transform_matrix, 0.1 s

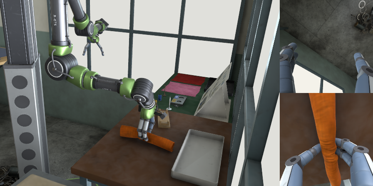R 408 -328 38, -2 -2 -100, -68 -73 3, 21, tips 0 -17 144, 12 22 147, -12 20 147. L 254 740 165, 0 0 -100, -100 0 0, 126, tips 0 75 145, 12 -74 147, -12 -74 147. Base. Camera 125 -1246 593, 24 90 -35, 97 -24 5
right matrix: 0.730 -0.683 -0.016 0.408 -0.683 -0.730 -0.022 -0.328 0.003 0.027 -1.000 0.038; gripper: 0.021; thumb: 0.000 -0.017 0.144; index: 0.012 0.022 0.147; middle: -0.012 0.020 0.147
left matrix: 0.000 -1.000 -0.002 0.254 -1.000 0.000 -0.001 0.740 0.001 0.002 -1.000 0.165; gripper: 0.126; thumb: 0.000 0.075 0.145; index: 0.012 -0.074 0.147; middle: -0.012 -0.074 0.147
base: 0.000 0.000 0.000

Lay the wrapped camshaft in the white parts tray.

right matrix: 0.844 -0.535 -0.034 0.426 -0.536 -0.839 -0.092 -0.342 0.021 0.095 -0.995 0.071; gripper: 0.006; thumb: 0.000 0.015 0.127; index: 0.012 -0.008 0.134; middle: -0.012 -0.008 0.135
left matrix: 0.000 -1.000 -0.001 0.254 -1.000 0.000 -0.001 0.741 0.001 0.001 -1.000 0.164
